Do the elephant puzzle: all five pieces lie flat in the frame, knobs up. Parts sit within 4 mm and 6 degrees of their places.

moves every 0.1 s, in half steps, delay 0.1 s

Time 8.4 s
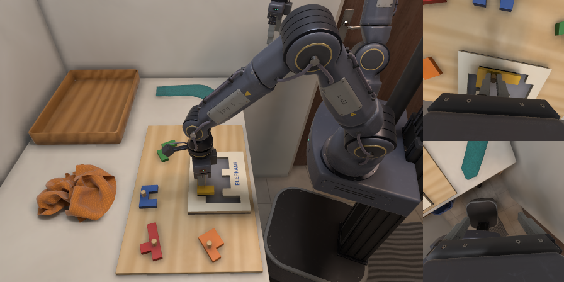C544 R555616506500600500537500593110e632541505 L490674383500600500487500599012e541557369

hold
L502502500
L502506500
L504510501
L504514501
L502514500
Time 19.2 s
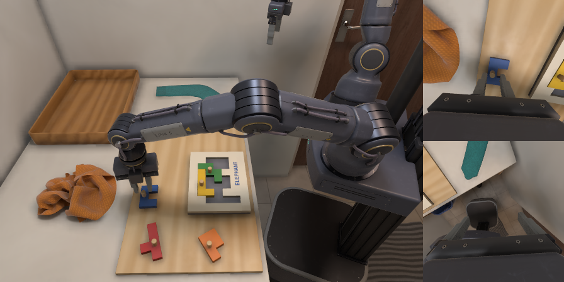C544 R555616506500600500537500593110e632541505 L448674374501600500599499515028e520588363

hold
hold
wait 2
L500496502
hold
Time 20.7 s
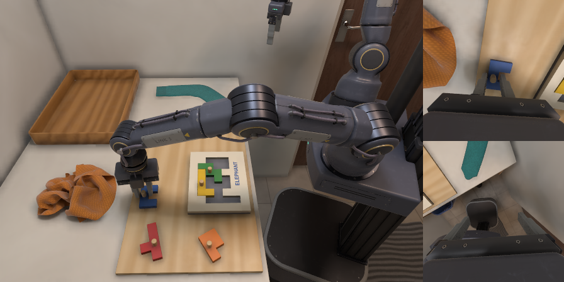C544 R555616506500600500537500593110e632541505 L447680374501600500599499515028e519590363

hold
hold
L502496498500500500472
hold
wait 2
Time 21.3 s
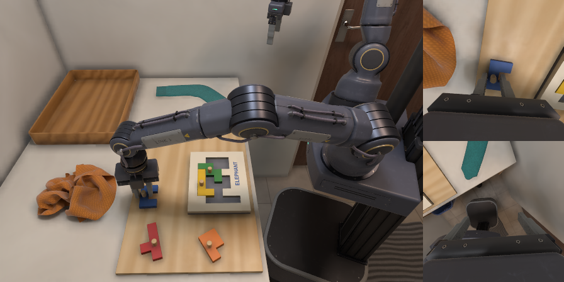C544 R555616506500600500537500593110e632541505 L447680374501600500599499515026e519591363

hold
hold
L506486501500496500500
L516464503500490500500
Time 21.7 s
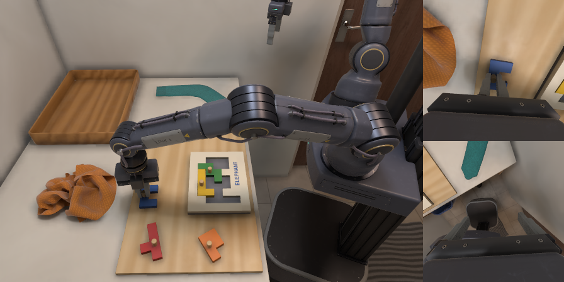C544 R555616506500600500537500593110e632541505 L447680374501600500599499516012e519591363

L532444505500478502500
L551438509500464500500
L569452513500448500500
L587474514500432498500
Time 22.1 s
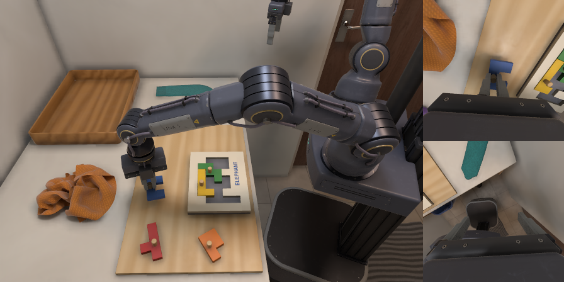C544 R555616506500600500537500593110e632541505 L455669376500600500594500535012e524580362

L601492515500422498500e552430497
L609498517500416500500
L608498519500416500500
L610498519502416498500
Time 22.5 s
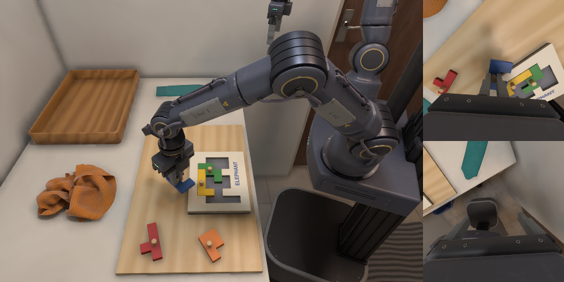C544 R555616506500600500537500593110e632541505 L475668379499600500560500580012e535564361

L603498516502422498500
L595500514500428498500
L579498513500438498500
L561498511500452498500
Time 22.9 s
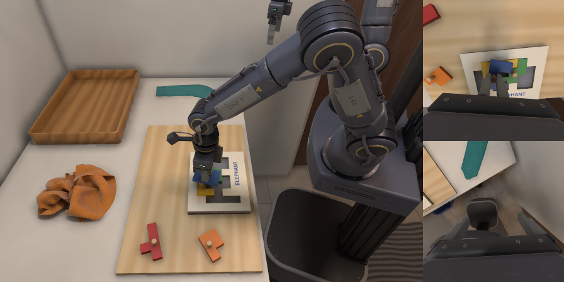C544 R555616506500600500537500593110e632541505 L496668382500600501510499600012e546553364

L540504506500470500500
L522516503500484500500
L510526500
L504528501
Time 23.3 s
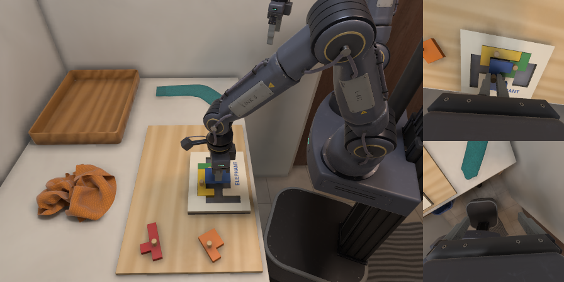C544 R555616506500600500537500593110e632541505 L503670383500600501490499600012e550550366

L502520500500500500500
hold
hold
hold
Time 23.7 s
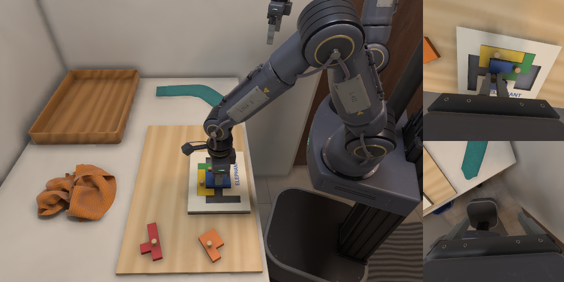C544 R555616506500600500537500593110e632541505 L503674383500600501490499599012e547552367

L500502498
L500506498
L502512500
L502514500
L502516500
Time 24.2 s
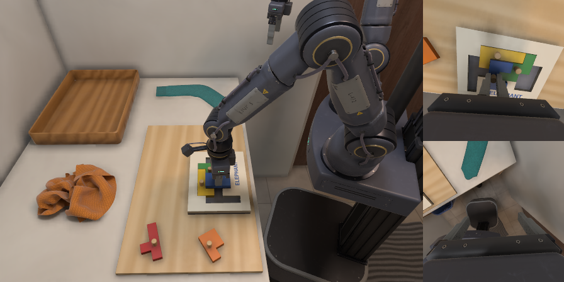C544 R555616506500600500537500593110e632541505 L503675383500600501490499600012e546553367

L502514498
L502508498
hold
hold
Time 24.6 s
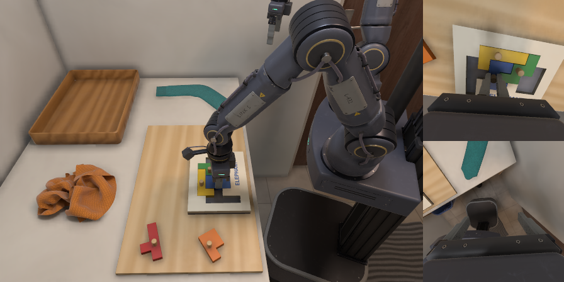C544 R555616506500600500537500593110e632541505 L503678383500600501490499600012e544554367

L502500500500500500516
hold
hold
hold
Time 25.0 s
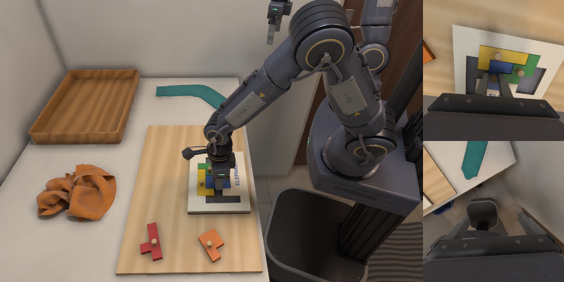C544 R555616506500600500537500593110e632541505 L503678383500600501490499600028e544554368

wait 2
L500490500
L500472500
L497458495500498500500
L492456488500494500500
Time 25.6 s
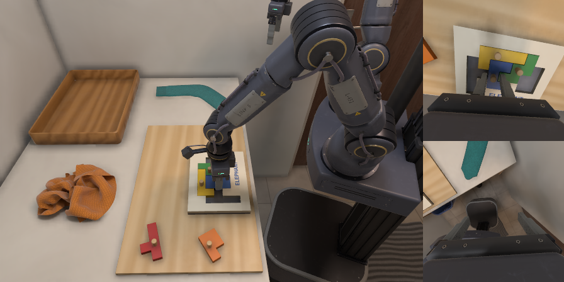C544 R555616506500600500537500593110e632541505 L503676383500600501490499600028e546553367

L479470473500486500500
L462488455500474500500
L444502435500464500500
L428508417500454500500
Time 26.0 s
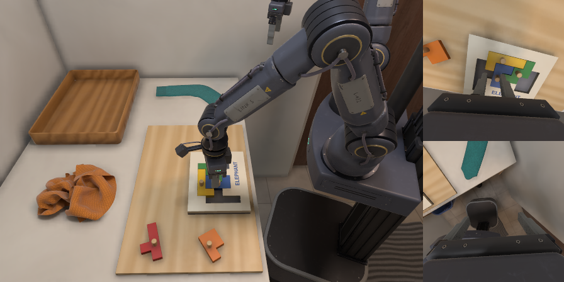C544 R555616506500600500537500593110e632541505 L498670378500600501480499598028e548552365

L420508405500448500500
L415508400498442500500
L415508400498444500500
L416508403500446502500
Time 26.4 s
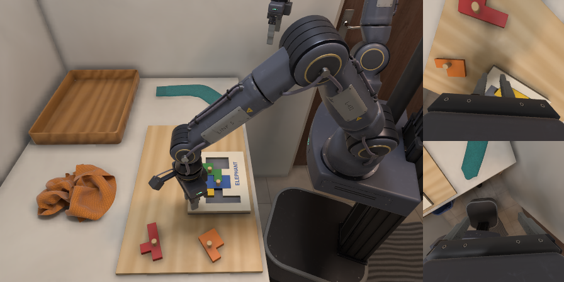C544 R555616506500600500537500593110e632541505 L482672359500600501446500584028e539560362

L425506412500450502500
L434504425500458502500
L450502444498468502500
L471502465498480502500
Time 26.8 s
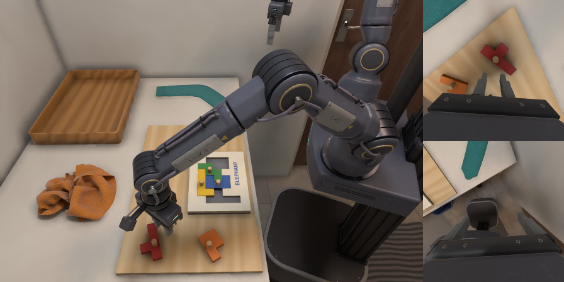C544 R555616506500600500537500593110e632541505 L466673341500600501420500560028e530573358

L485500483500490502500
hold
hold
hold
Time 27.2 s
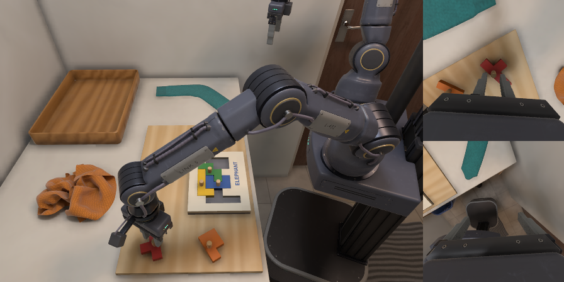C544 R555616506500600500537500593110e632541505 L461674336500600500414500552028e527577357

L502514500
L500528500
L502530500
L502520500
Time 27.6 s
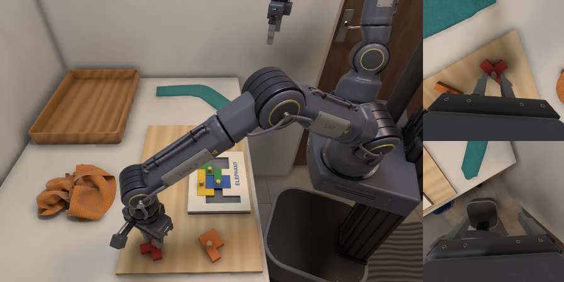C544 R555616506500600500537500593110e632541505 L461677336500600500414500552028e526579357

L502510500
hold
hold
hold
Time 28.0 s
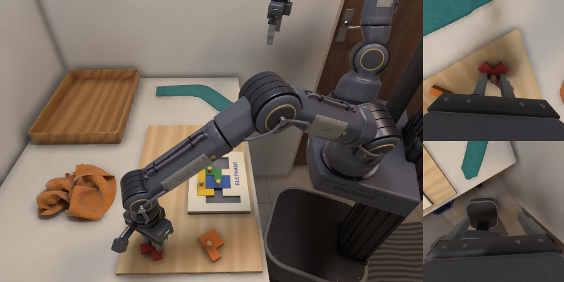C544 R555616506500600500537500593110e632541505 L461680336500600500415500552028e525581357

L504498501500500500472
hold
hold
hold
hold
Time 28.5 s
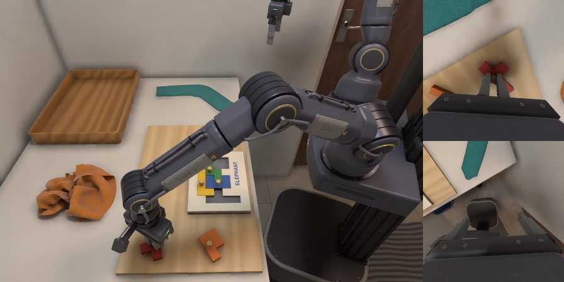C544 R555616506500600500537500593110e632541505 L461680336500600500415500552012e525581357

hold
L502488502
L505472505500504500500
L517460514500520500500
L535458526500542500500
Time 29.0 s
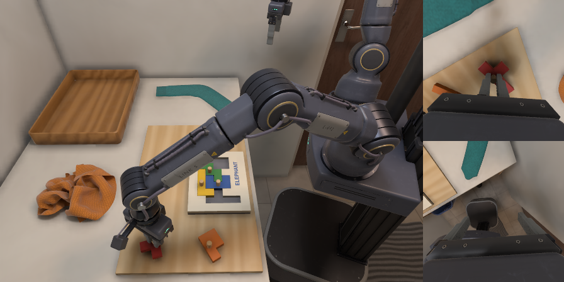C544 R555616506500600500537500593110e632541505 L461677337500600500416500554012e526579357

L552468542500562500500
L564484553500580500500e544446493
L571498558500588500500
L577502559500594500500
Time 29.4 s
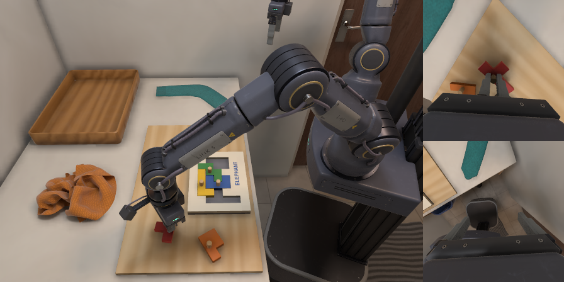C544 R555616506500600500537500593110e632541505 L472672346499600500451500587012e534568357

L575502561500592498500
L577502561500594498500
L577502561500594498500
L575500561500592500500
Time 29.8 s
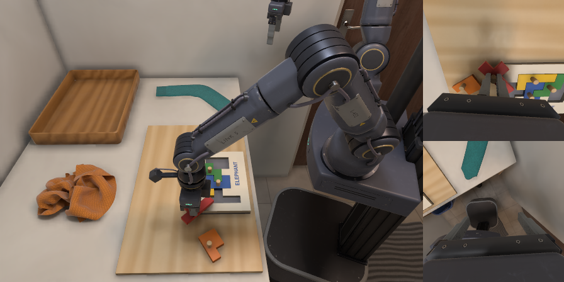C544 R555616506500600500537500593110e632541505 L488673358500600500516500599012e543559355

L570500558500588500500
L559500549500574500500
L544502534502554498500
L525500518502530498500
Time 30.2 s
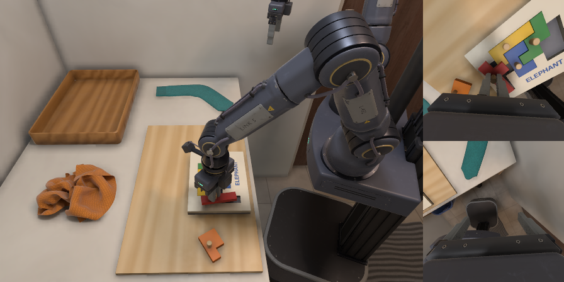C544 R555616506500600500537500593110e632541505 L501673369500600500568500573012e549554355

L511500506500510500500
L503500503500502500500
hold
L502498498
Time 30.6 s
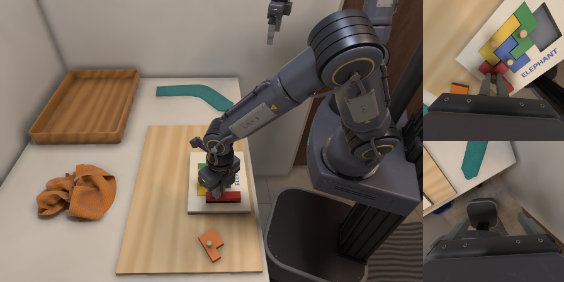C544 R555616506500600500537500593110e632541505 L503674371500600501574499567012e550554355

hold
L502500498
L502504498
L502510498500502500500
L502514498
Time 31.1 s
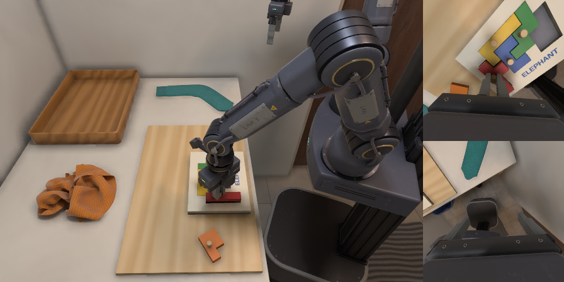C544 R555616506500600500537500593110e632541505 L503674370500600501574499567012e550554355

L502516498
L502514498
L502510500
hold
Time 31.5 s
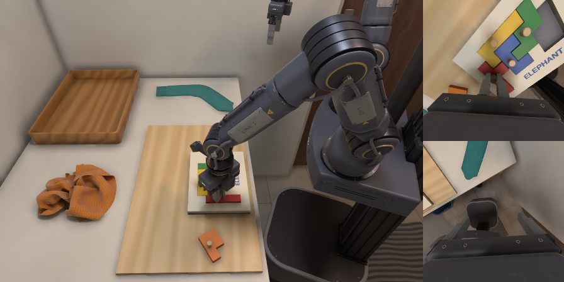C544 R555616506500600500537500593110e632541505 L503677370501600501575499566012e547556355

L502500500
hold
hold
L502498500500500500516
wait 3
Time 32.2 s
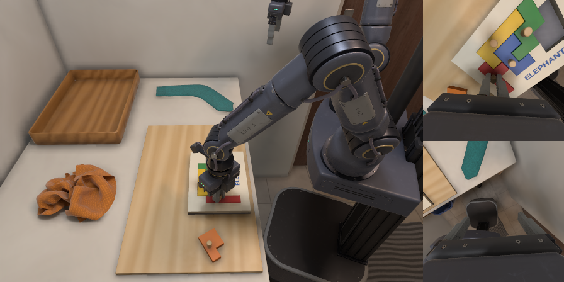C544 R555616506500600500537500593110e632541505 L503678370500600501575499566012e547556355

hold
hold
L500492498
L500478498
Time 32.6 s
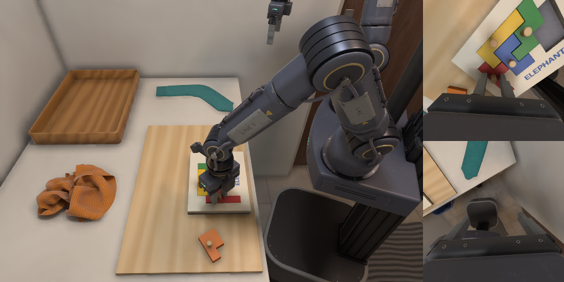C544 R555616506500600500537500593110e632541505 L504678370501600501575499566028e547556355

L500466498500498502500
L501464496
L499474484500488500500
L495490464500474500500
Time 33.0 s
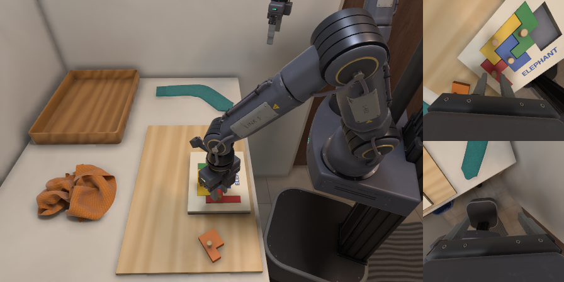C544 R555616506500600500537500593110e632541505 L503672370500600501574500567028e551553355

L492502443500462500500
L487506426500452500500
L487506417500446500500
L487506416498444500500
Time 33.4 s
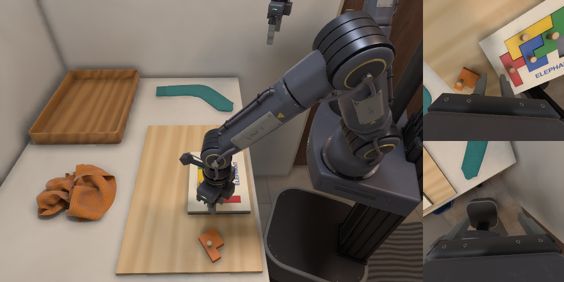C544 R555616506500600500537500593110e632541505 L501672357500600501551499586028e552554352

L487504417498444500500
L486504421500446500500
L489502434500454500500
L494502452500468502500
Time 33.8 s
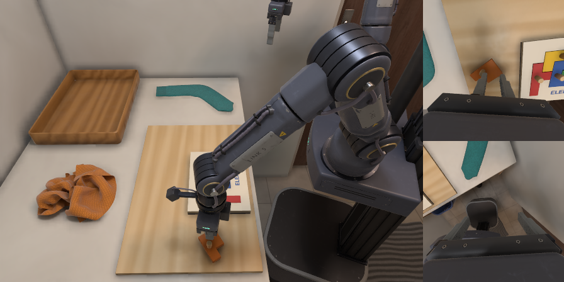C544 R555616506500600500537500593110e632541505 L498673340500600500513499599028e550556349

L497500475500484502500
L500498490
L502498498498498500500
hold
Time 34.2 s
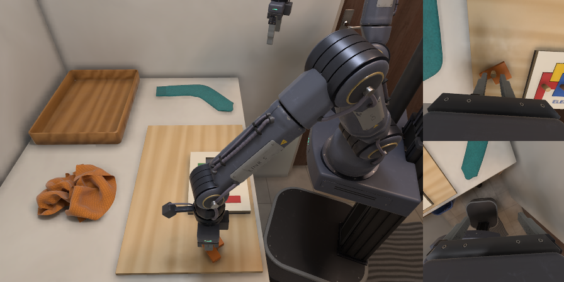C544 R555616506500600500537500593110e632541505 L497674335500600500502500600028e549558347

L502498500500500500500
L502508500
L504522501
L503532503
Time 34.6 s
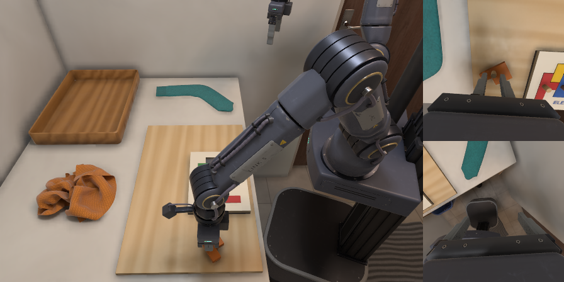C544 R555616506500600500537500593110e632541505 L497675335500600500502500600028e549558348

L502526500
L502516500
hold
hold
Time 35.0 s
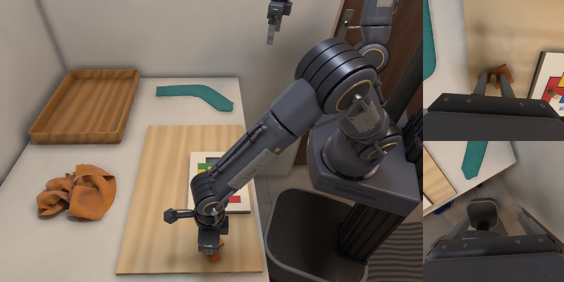C544 R555616506500600500537500593110e632541505 L497680335500600500502500600028e546561347

hold
L502498500500500500472
hold
hold
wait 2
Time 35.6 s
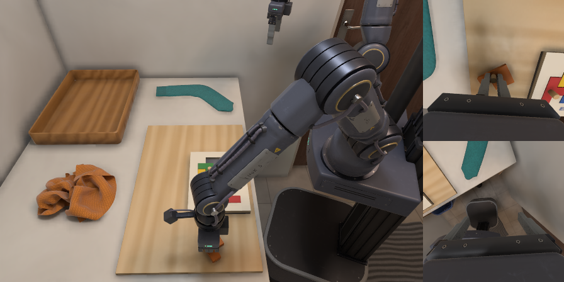C544 R555616506500600500537500593110e632541505 L497680335500600500502500600013e546561347

hold
L502486502500502500500
L503462507500504500500
L503444525500520500500
L507438553500542500500
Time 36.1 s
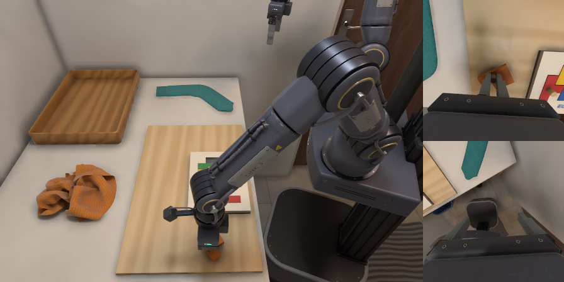C544 R555616506500600500537500593110e632541505 L497677336500600500503500600011e547559347

L507452581500564500500
L509474604500584500500
L510494615500594500500
L511500621500598500500
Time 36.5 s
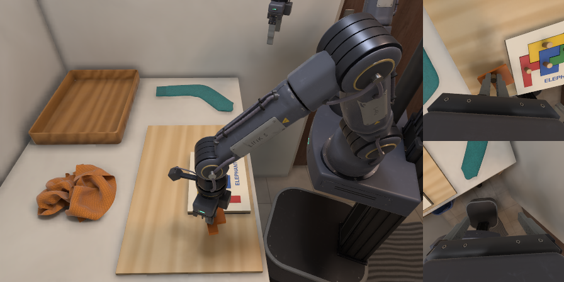C544 R555616506500600500537500593110e632541505 L498668351500600500544500590011e553553351

L511498621502596500500e487502514
L511498621502596500500e481508512
L510498617500594500500
L511500621500598500500
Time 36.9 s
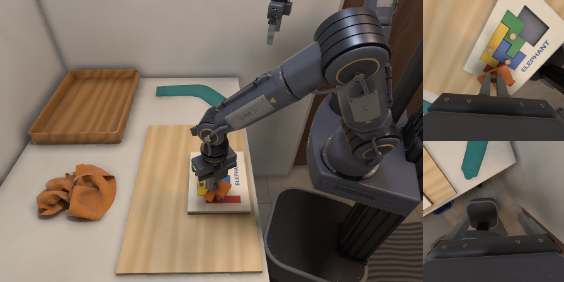C544 R555616506500600500537500593110e632541505 L500667375500600500591500540011e551553354

L510498615500594500500
L511498611502590500500
L509504592502574500500
L507516565500552500500
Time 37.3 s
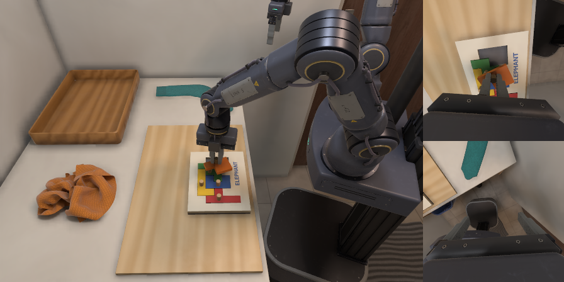C544 R555616506500600500537500593110e632541505 L502667400500600500596500472011e544556360

L504526538500530500500
L503528515500514500500
L502520502
L502508498
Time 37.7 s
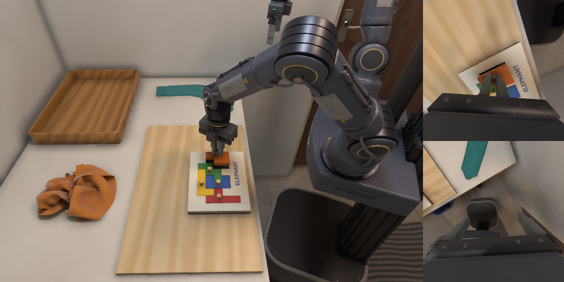C544 R555616506500600500537500593110e632541505 L503672410500600500585500448011e538560365

hold
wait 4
L500500498
hold
hold
